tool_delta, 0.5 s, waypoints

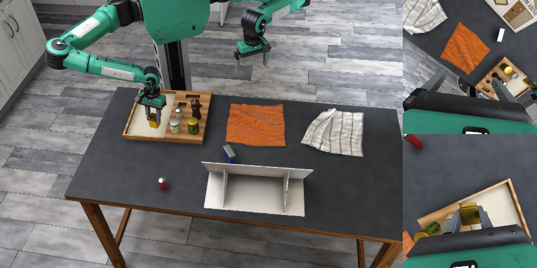R -288 1239 1239, -8 98 -20, -92 0 38, 38. L 141 1008 1282, 0 100 0, -94 0 -33, 110. Base. Camera 1363, -4 74 67, 100 6 0

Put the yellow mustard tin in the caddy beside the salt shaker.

R392505446502499488490 L500500500500500500500 B500499500
